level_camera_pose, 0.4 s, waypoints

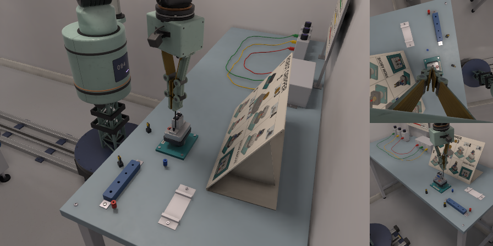R -17 440 665, 0 100 0, -71 0 70, 3. Camera 629, 1 61 79, 100 -2 0
R496610416500600500429500570003

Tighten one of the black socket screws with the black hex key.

R495612417500600500429500570000
